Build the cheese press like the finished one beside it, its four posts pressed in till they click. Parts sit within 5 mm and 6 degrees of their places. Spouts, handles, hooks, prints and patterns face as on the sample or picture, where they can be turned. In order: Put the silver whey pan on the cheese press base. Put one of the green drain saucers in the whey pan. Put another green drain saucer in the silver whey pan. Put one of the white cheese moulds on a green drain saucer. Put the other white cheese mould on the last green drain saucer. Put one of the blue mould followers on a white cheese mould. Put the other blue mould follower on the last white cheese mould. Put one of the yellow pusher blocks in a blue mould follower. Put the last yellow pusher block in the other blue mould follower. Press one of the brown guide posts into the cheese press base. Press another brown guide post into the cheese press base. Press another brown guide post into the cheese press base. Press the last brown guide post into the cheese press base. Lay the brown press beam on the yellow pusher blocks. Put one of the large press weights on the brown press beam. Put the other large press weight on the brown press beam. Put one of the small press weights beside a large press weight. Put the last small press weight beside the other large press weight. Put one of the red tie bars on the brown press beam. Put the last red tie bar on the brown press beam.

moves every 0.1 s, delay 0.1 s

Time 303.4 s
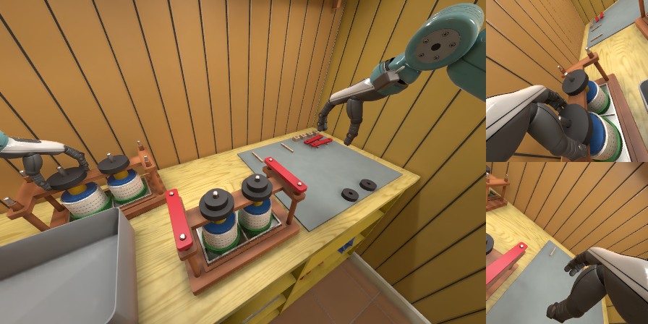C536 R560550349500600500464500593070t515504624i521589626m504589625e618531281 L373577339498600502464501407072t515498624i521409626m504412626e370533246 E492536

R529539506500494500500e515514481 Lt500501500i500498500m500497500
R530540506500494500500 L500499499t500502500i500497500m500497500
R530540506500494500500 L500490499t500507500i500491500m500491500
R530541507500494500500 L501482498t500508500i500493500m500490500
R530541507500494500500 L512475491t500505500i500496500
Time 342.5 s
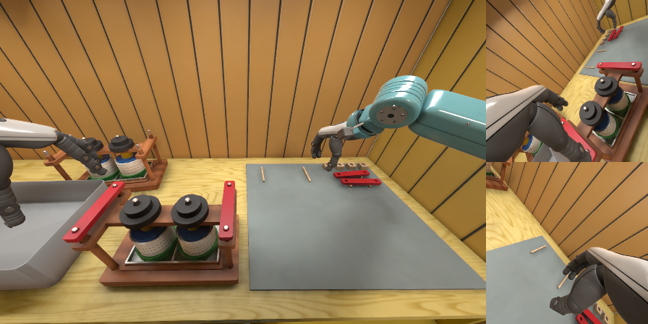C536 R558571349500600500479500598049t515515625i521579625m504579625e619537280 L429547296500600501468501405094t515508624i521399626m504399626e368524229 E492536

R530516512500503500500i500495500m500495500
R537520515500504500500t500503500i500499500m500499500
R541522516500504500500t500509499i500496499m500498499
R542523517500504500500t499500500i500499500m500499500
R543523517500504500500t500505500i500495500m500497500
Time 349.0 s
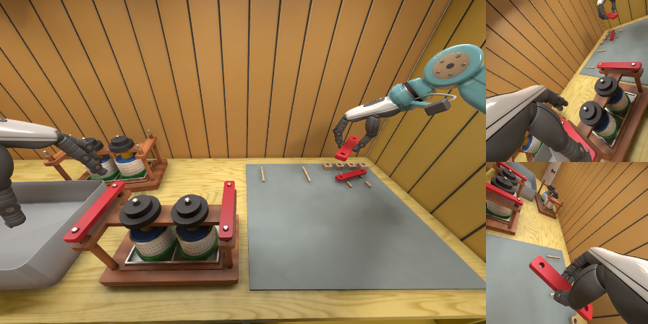C536 R574559351500600500423500564021t515528624i521564626m504564625e621538278 L429547296500600501468501405094t515508624i521399626m504399626e368524229 E492536

R500500500500500500500
hold
B500501501
B501506510
B503513527
B505522544
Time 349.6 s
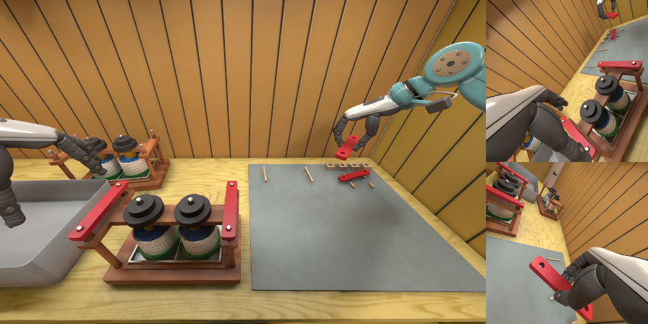C536 R573559351500600500423500564021t515528624i521564626m504564625e621537277 L429547296499600501468501405094t515508624i521399626m504399626e368524231 E492536

B507528556
B507531561
Rm500490495 B506530559
B505525550
B504518536
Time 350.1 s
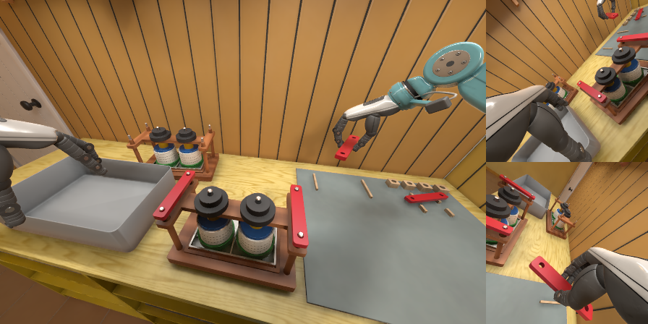C536 R574559351500600499423501564021t515527624i521564626m504564625e624537276 L429547296500600501468501405094t515508624i521399626m504399626e370524232 E492536

B502509518
B502504510
B505507519
B509516537
B513524552
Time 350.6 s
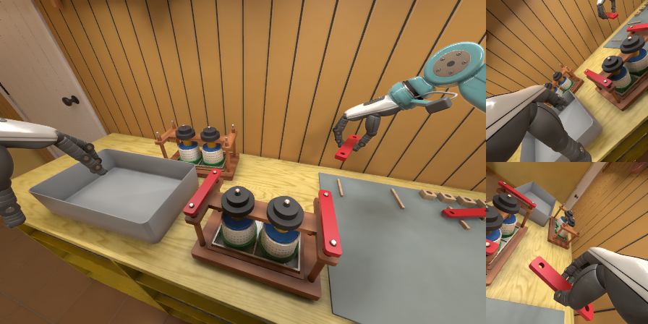C536 R573559351500600500423500564021t515527624i520564626m504564625e622537276 L429546296499600501468501405094t515508624i521399626m504399626e368524231 E492536

B515528560
B515528561
B513525556
B510520545
B507512529
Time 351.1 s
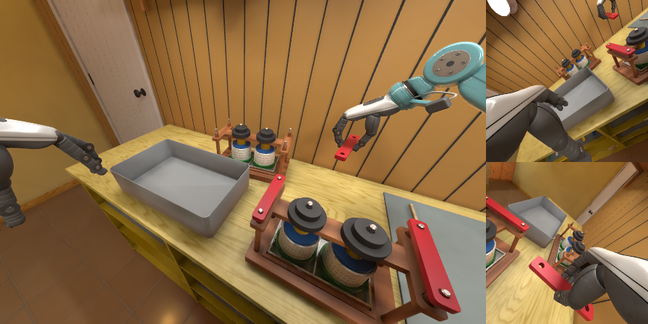C536 R574559351500600499423501564021t515527624i520564626m504564625e624537276 L429547296500600501468501405094t515508624i521399626m504399626e370524231 E492536

B503505512
R503501500 B504504512
B509509526
B516516544
B520521556
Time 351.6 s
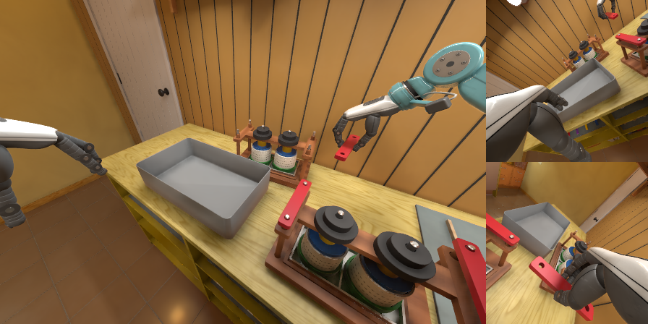C536 R573559352500600500423500564021t515527624i520564626m504564625e622537276 L429547296499600501468501405094t515508624i521399626m504399626e369524231 E492536

B522523562
B521522560
B518518551
B513513537
B507507519
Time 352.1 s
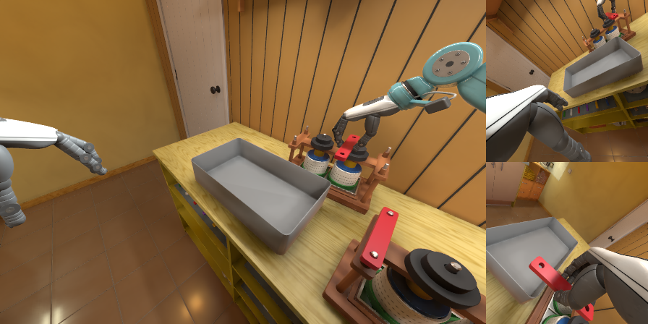C536 R574559351500600499423501564021t515527624i520564626m504564625e623537276 L429547296500600501468501405094t515508624i521399626m504399626e370524230 E492536

hold
hold
hold
hold
hold
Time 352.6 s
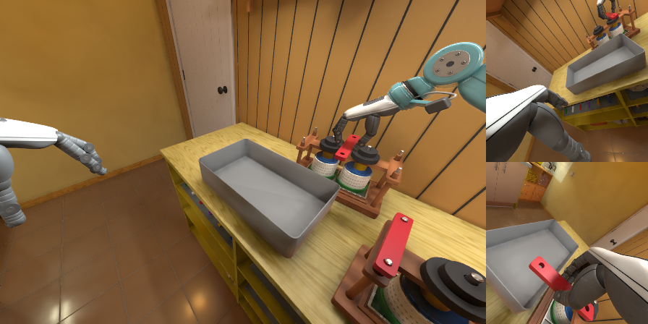C536 R574559351500600500423500564021t515527624i520564626m504564625e621537278 L429547296500600501468501405094t515508624i521399626m504399626e368524229 E492536

hold
R502500500
R513502501
R526504501
R541506502
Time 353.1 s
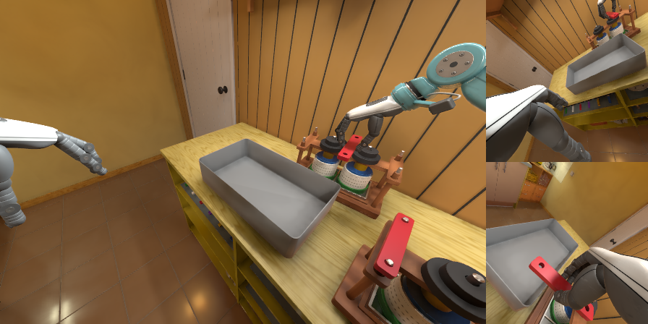C536 R577559352500600500423500564021t515527624i520564626m504564625e621538278 L429547296500600501468501405094t515508624i521399626m504399626e368524229 E492536

R551507503500499501500
R556508503
R557509503
R556508503
R552508503499499500500
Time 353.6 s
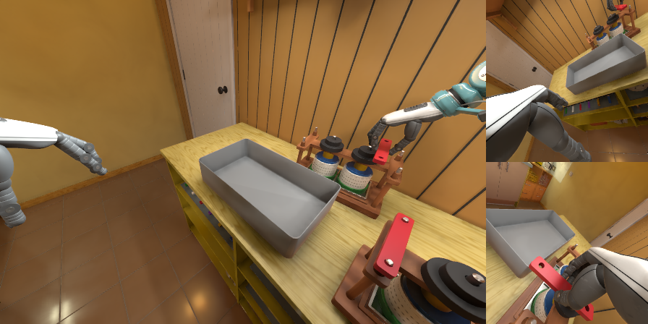C536 R605563353499600500423499564021t515527624i520564626m504564625e624540274 L429547296500600501468501405094t515508624i521399626m504399626e368524229 E492536

R542506502
R529504502
R515502501
R505500501
hold
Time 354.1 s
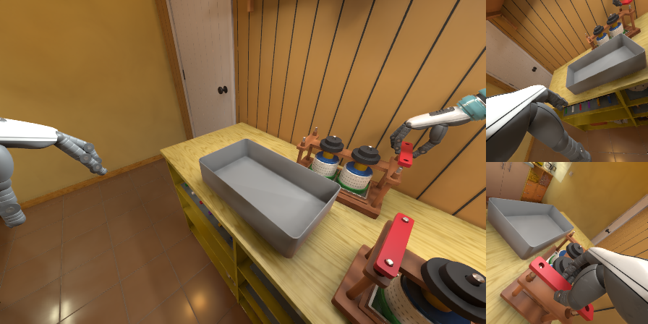C536 R621566354498600499422499563021t515527624i520564626m504564625e620539279 L429547296500600501468501405094t515508624i521399626m504399626e368524229 E492536

hold
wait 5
R501500499
hold
hold
hold
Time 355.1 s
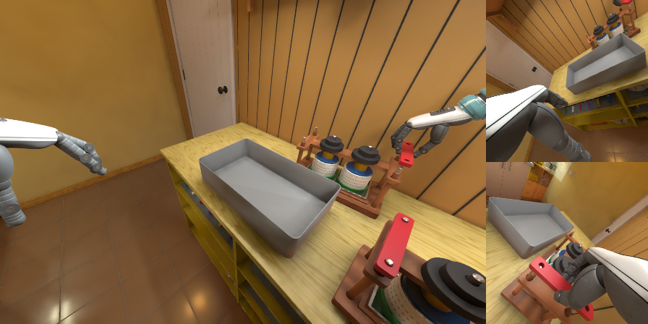C536 R622566354499600499422500563021t515527624i520564626m504564625e620539279 L429547296500600501468501405094t515508624i521399626m504399626e368524229 E492536

R500505500e502498497
R500510500
R501512500
R500512500
hold
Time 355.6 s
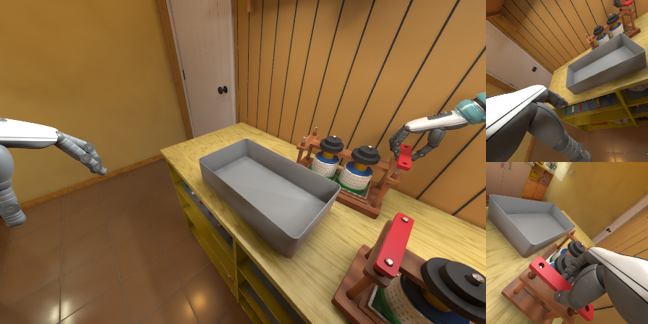C536 R622569354499600499422500563021t515527624i520564626m504564625e621539278 L429547296500600501468501405094t515508624i521399626m504399626e368524229 E492536

R500502500
hold
hold
R500504500
R500508500
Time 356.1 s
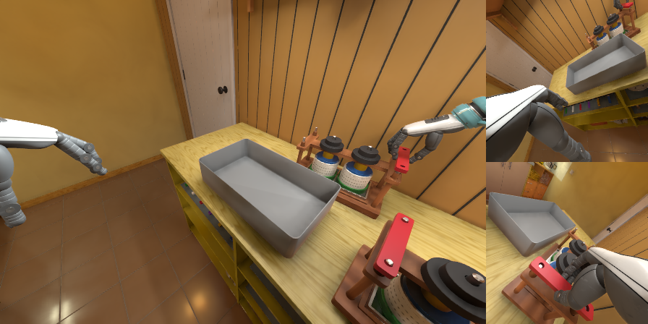C536 R622571354499600499422500563021t515527624i520564626m504564625e622540277 L429547296500600501468501405094t515508624i521399626m504399626e368524229 E492536

R500510500
R500510500
R501512500
R501514501
R501512500
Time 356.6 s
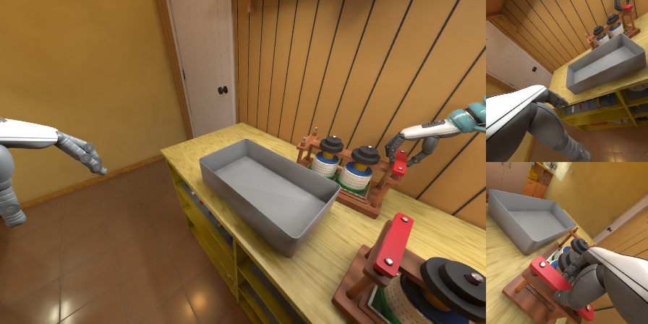C536 R622574354498600499422499563021t515527624i520564626m504563624e623541277 L429547296500600501468501405094t515508624i521399626m504399626e368524230 E492536

R501511500i500480492m500491497
R501507501
R501504500
R501503500
hold
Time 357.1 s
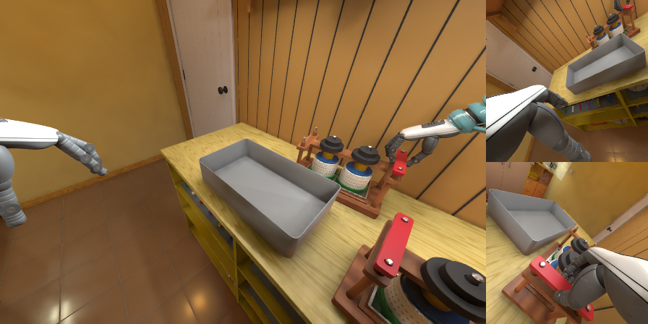C536 R622574354499600499422499563021t516527624i522563625m504563624e622541277 L429547296500600501468501405094t515508624i521399626m504399626e368524229 E492536

hold
R501505500t501516496i499490497m501495499
Rt500501500i500499500m500499500
Rt500499500i500501500m500501500
Rt500499500i500501500m500502500
Rt500499500i500502500m500502500
R500499500t500498500i500502500m500503500
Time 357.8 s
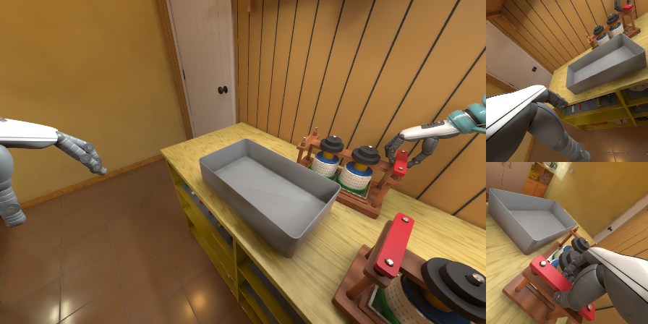C536 R622575354499600499422500563025t516525625i522566626m504565625e622542277 L429547296500600501468501405094t515508624i521399626m504399626e368524229 E492536

R499490500t500492499i500509499m500508500
R496480500t500494499i500508499
R483476499t500497500i499505500
R467477498500499500500
R454482497
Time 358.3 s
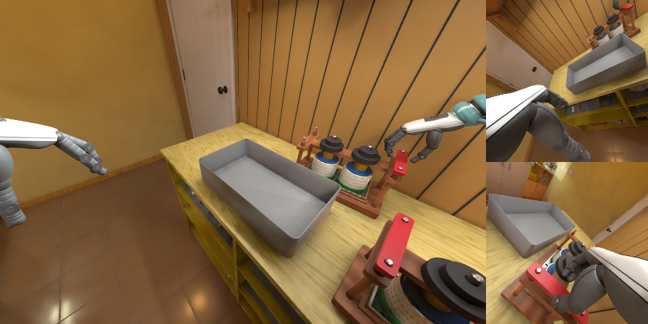C536 R619569354499600499422500563040t516519624i522574625m504574625e622540277 L429547296500600501468501405094t515508624i521399626m504399626e368524229 E492536

R447487497501499500500
R444497497501499500500
R444506497e501500500
R446514497500499500500e499502502
R449518498501498500500e498502504
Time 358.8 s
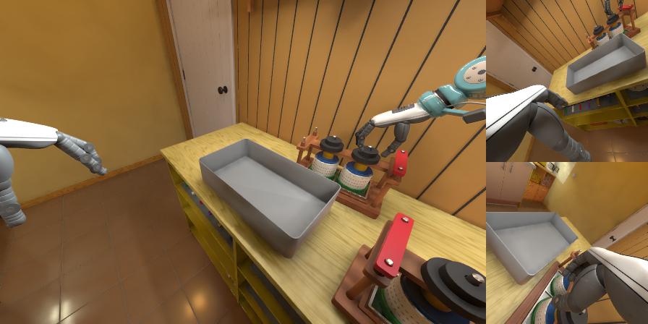C536 R592564352500600500421500562040t516519624i521574626m504574625e624540274 L429547296500600501468501405094t515508624i521399626m504399626e368524229 E492536

R459518498e497503505
R472513498
R486507499
hold
hold
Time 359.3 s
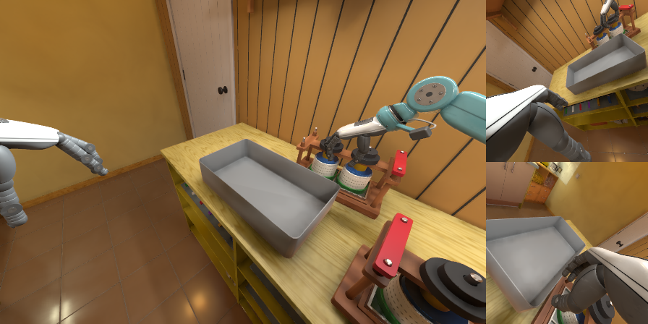C536 R573572351500600501420500560040t516519624i521574626m504574625e622542277 L429547296500600501468501405094t515508624i521399626m504399626e368524229 E492536

hold
B499499499
B492494490
B481485474
B469476458
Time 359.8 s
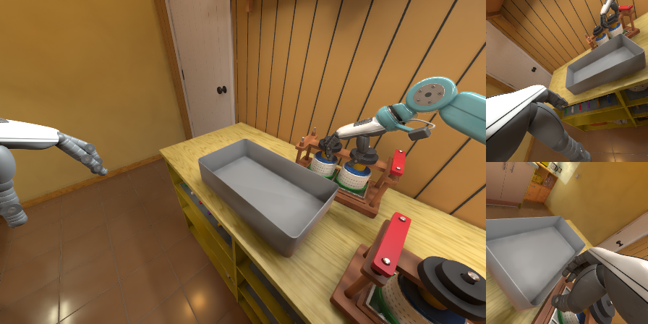C536 R573572351500600500420500560040t516519624i521574626m504574625e623542276 L429547296500600501468501405094t515508624i521399626m504399626e369524229 E492536

B462471449
B461470448
B467475455
B478483469
B490492486
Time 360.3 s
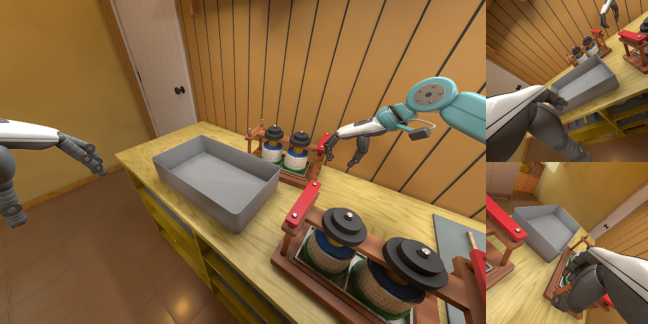C536 R573572352500600501420499560040t516519624i521574626m504574625e622542277 L429547296500600501468501405094t515508624i521399626m504399626e367524230 E492536

B494492489
B487483477
B476471460
B469463450
B469462449
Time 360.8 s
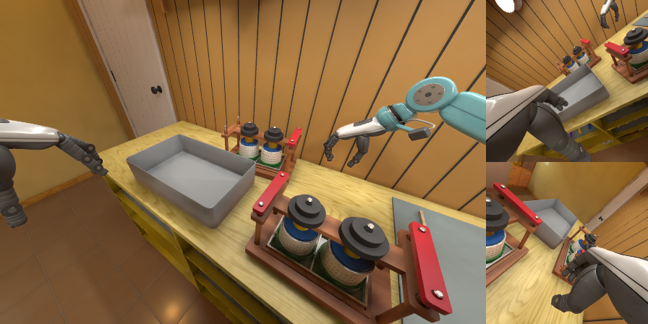C536 R573572351500600500420500560040t516519624i521574626m504574625e623542276 L429547296500600500468501405094t515508624i521399626m504399626e369524229 E492536

B474468457
B482478471
B492490486
B495491488
B490481476
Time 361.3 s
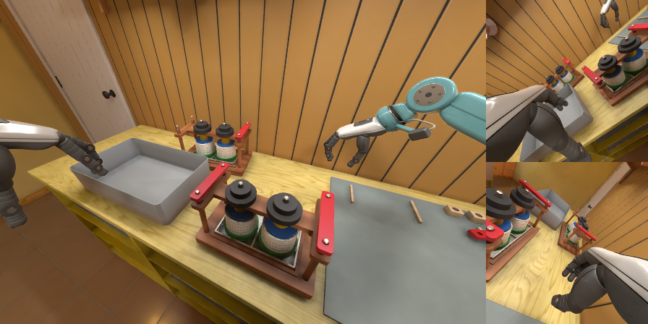C536 R573572352499600501420499560040t516519624i521574626m504574625e622542277 L429547296499600501468501405094t515508624i521399626m504399626e367524230 E492536

B482467460
B477458449
B476456448
B480463456
B487475470
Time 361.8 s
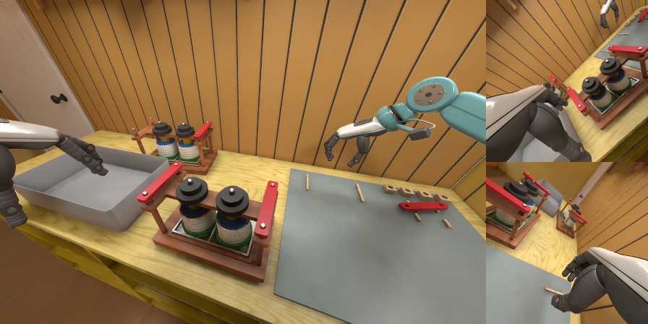C536 R573572352500600501420499560040t516519624i521574626m504574625e622542276 L429547296500600501468501405094t515508624i521399626m504399626e367524229 E492536

B495490487
hold
hold
hold
hold
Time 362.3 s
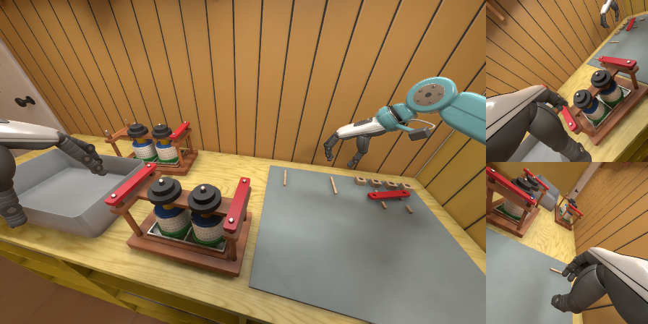C536 R573572351500600500420500560040t516519624i521574626m504574625e623542276 L429547296500600501468501405094t515508624i521399626m504399626e369524229 E492536

hold
hold
hold
hold
hold
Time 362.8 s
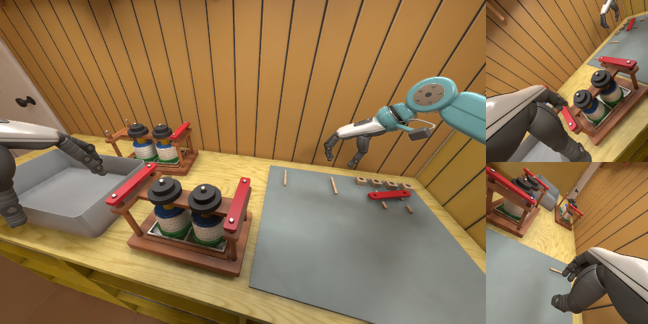C536 R573572352500600501420500560040t516519624i521574626m504574625e622542276 L429547296500600501468501405094t515508624i521399626m504399626e368524229 E492536

hold
R511506501500504500500t500498500i500502500m500502501
R524512502500509500500
R537519503500514500500
R545523503500517500500
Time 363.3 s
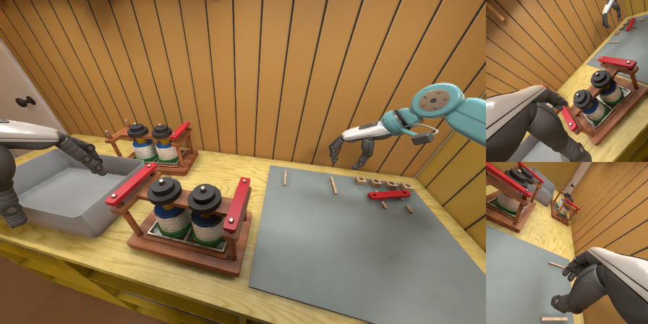C536 R579575352500600500426500567043t516518624i521576626m504576626e624543274 L429547296500600501468501405094t515508624i521399626m504399626e368524229 E492536

R549526504500518500500
R550526504500518500500
R550526504500519500500
R550526504500519500500
R550526504500519499500
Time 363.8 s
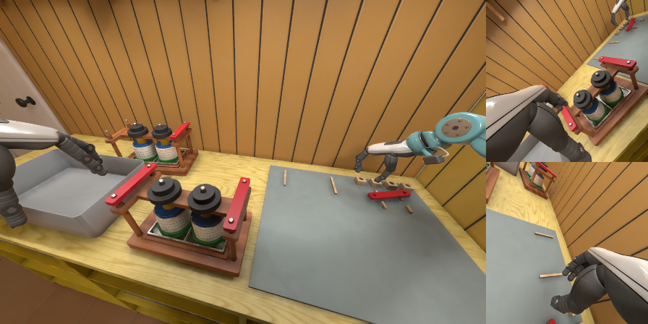C536 R606589354499600500452500588043t516518624i521576626m504576626e629545264 L429547296500600501468501405094t515508624i521399626m504399626e368524229 E492536

R550526504500519499500
R549525504500518500500
R546524504500517500500
R537520503500514499500
R526514502500510499500
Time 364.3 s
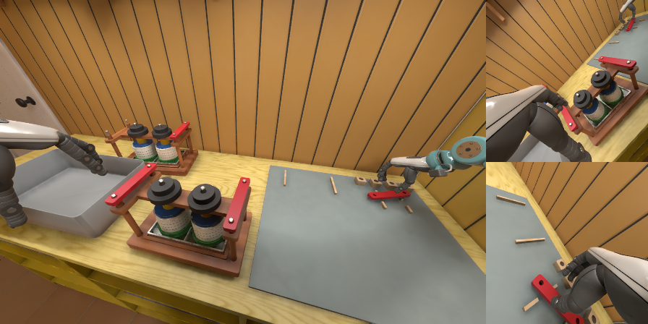C536 R631602356499600500483500599043t516518624i521576626m504576626e630548262 L429547296500600501468501405094t515508624i521399626m504399626e368524229 E492536

R514507501
hold
hold
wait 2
R500500500500501500500
R500501501
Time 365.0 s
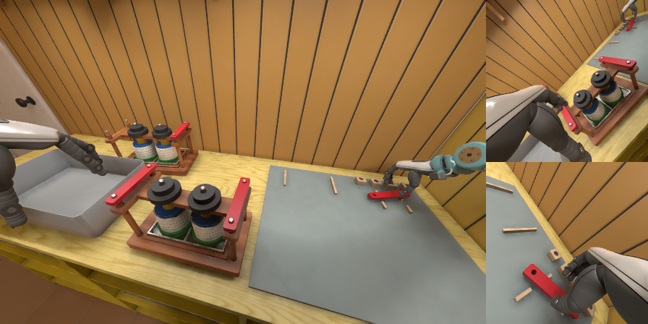C536 R636605357500600500489500599043t516518624i521576626m504576626e629549263 L429547296500600501468501405094t515508624i521399626m504399626e368524229 E492536

R500508501
R499515501
R499518501501500500500
R500517500t500504500i500497500m500496500
R500514500t500506500i500494500m500494500e499500503
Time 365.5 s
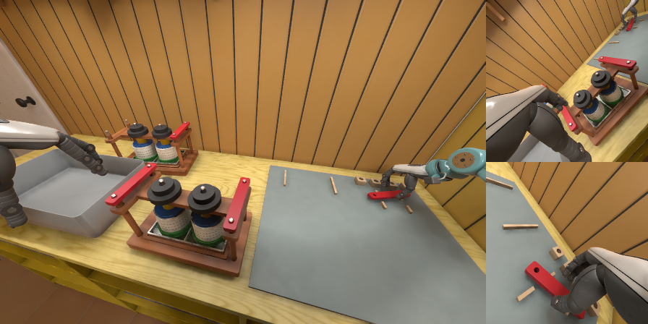C536 R636610357500600500490500600043t516518624i521576626m504576626e629550264 L429547296500600501468501405094t515508624i521399626m504399626e368524229 E492536

R500512500m500494500
Rt499505500i500494500m500494500
R500503500t499504500i500494500m500494500
Rt500504500i500494500m500494500
Rt500505500i500494500m500494500
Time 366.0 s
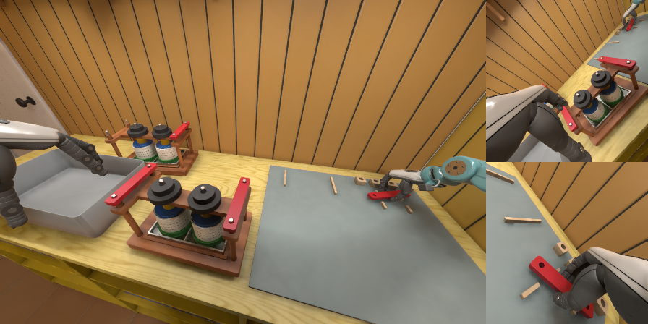C536 R636615357500600500490500600027t515525625i521568626m504567626e628550265 L429547296500600501468501405094t515508624i521399626m504399626e368524229 E492536

Rt500501500i500498500m500498499
Rt501512497i500493498m500496498
Rt502523492i499486495m501492496
Rt503531488i499481492m501489495
hold
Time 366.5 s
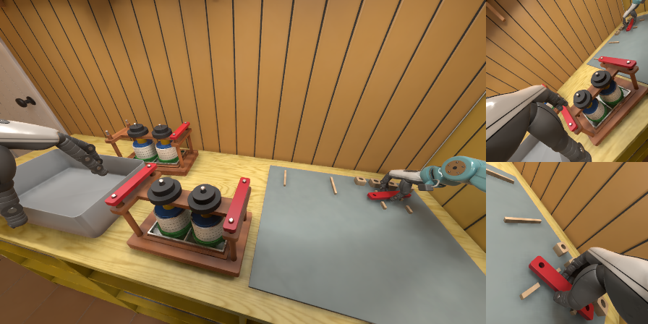C536 R636615357500600500490500600022t515527624i521564626m504564626e628550265 L429547296500600501468501405094t515508624i521399626m504399626e368524229 E492536

Rt503530489i499480493m500488496
hold
hold
hold
R500493500
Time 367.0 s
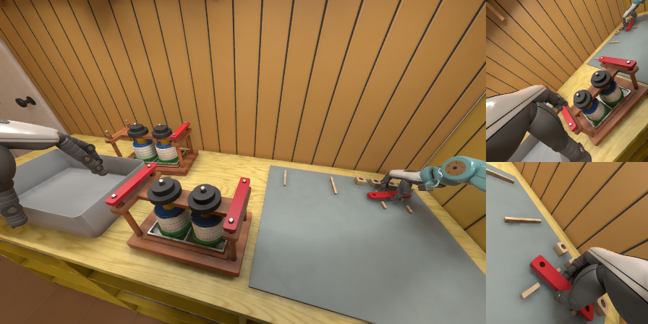C536 R636615357500600500490500600021t515527624i520564626m504563626e628550265 L429547296500600501468501405094t515508624i521399626m504399626e368524229 E492536

R499486500
R492478499500497500500
R483473498500493500500
R471469498500488500500
R461467497500484500500
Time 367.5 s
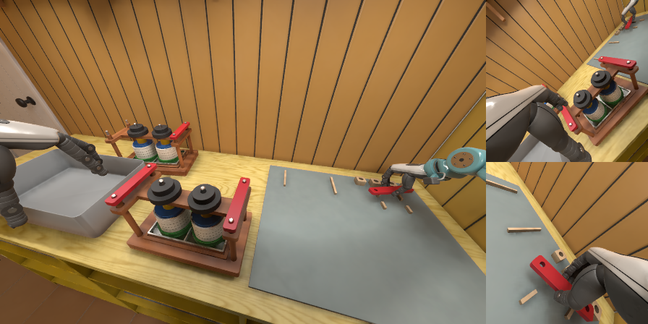C536 R633607357500600501486499599021t515527624i520564626m503563626e629548263 L429547296500600501468501405094t515508624i521399626m504399626e368524229 E492536

R457466497500483500500
R456466496499483500500
R456466496499482501500
R456466497500482501500t502530489m501489495
R457467497500482500500
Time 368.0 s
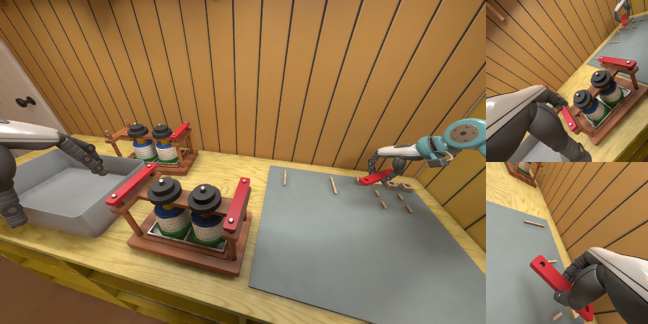C536 R611589355500600500456500590021t515527624i520564626m503563626e629546263 L429547296500600501468501405094t515508624i521399626m504399626e368524229 E492536

R457467496500483500500
R457466496500483501500e492491517
R457466497499483501500e489489521
R457467497499482500500
R459469497500483500500
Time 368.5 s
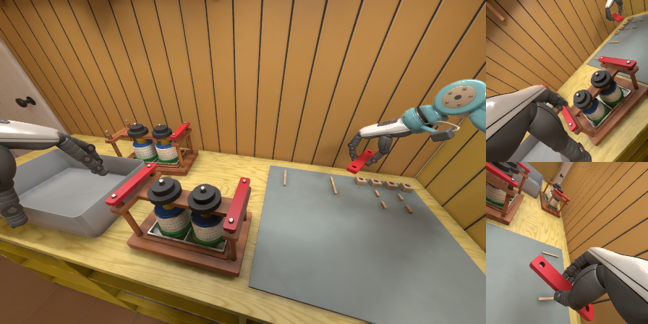C536 R588571353500600501430499572021t515527624i520564626m504563626e625542272 L429547296500600501468501405094t515508624i521399626m504399626e368524229 E492536

R468475497500487500500
R478482498500491500500
R489491499
Rt501530488
hold
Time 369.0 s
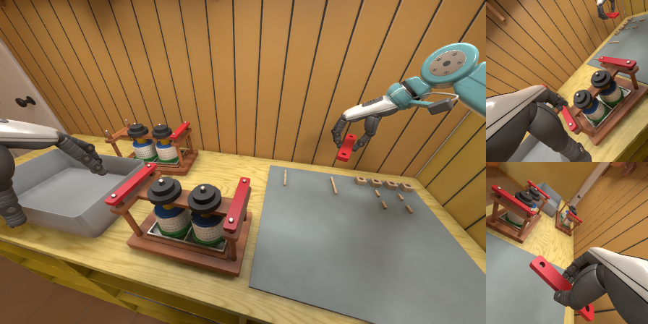C536 R573559352500600501417500555021t515527624i520564626m504563626e620538280 L429547296500600501468501405094t515508624i521399626m504399626e368524229 E492536

hold
B501503502
B506512506
B512525513
B517538519
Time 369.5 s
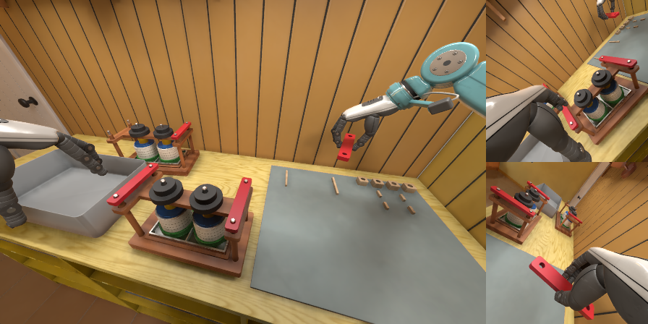C536 R573559352500600501417499555021t514528624i520564626m504564626e619538280 L429547296499600501468501405094t515508624i521399626m504399626e367524230 E492536

B520547523
B523552526
B524554527
B523553527
B520547524
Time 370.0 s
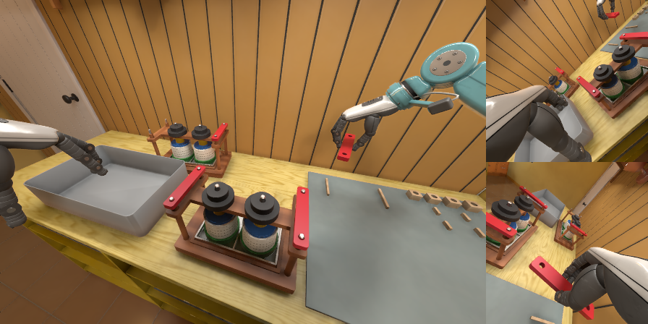C536 R573559352500600501417500555021t514528624i520564626m504564626e620538280 L429547296500600501468501405094t515508624i521399626m504399626e368524229 E492536

B516538520
B512527514
B507514507
B504506503
B507510506
